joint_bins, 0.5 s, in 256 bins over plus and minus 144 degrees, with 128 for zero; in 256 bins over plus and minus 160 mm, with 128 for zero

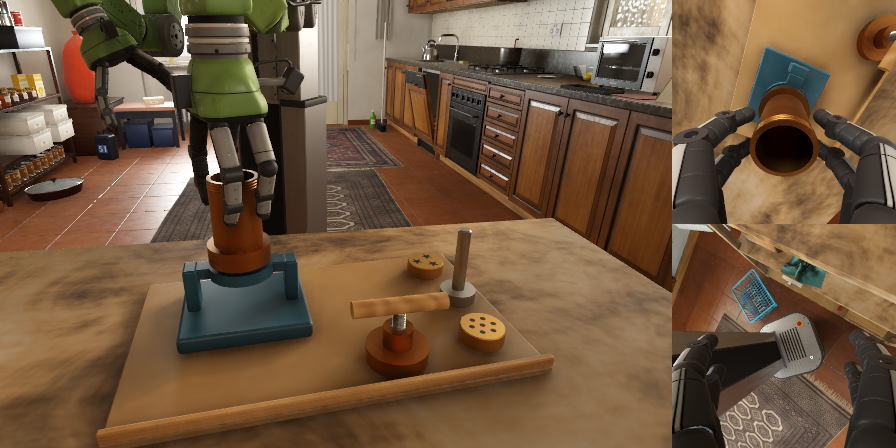R joints -18 -60 78 98 95 -152 118, 266 -5 206, -18 43 -88, 89 -31 -33, 126, tips 18 -74 147, 18 74 147, -18 74 147, -18 -74 147. L joints 25 -9 85 28 46 -128 -99, 498 403 161, 0 0 -100, 49 87 0, 57, tips 18 37 146, 18 -37 147, -18 -37 147, -18 37 146. Torso joints 793. Base. Camera 849 721 328, -81 -44 -39, -48 88 0

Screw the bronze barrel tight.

128 127 129 128 128 128 129 255 128 128 128 128 128 128 128 128 128 128 128 128 128 128 133 122 126 131 179 117 128 128 128 128 128 128 128 128 128 128 128 128 125 128 128 128
